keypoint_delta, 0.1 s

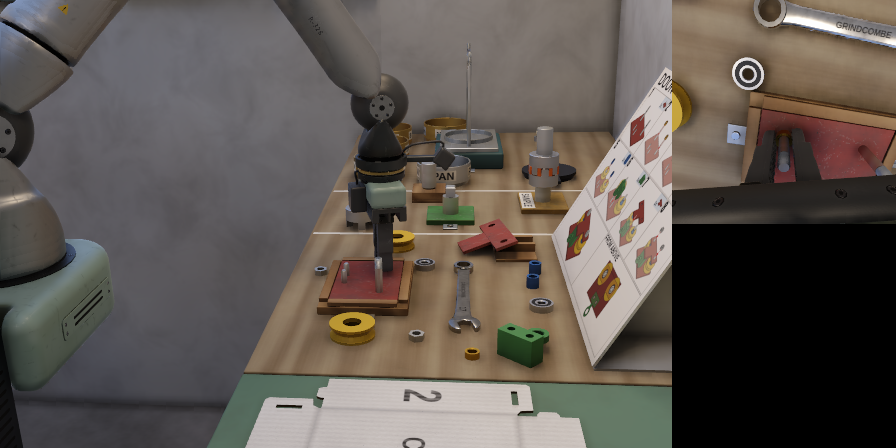R 49 430 1096, 0 100 0, 12 0 -99, 16. Camera 459, -1 32 95, 100 4 0

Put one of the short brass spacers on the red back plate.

R500501500499500511501500489
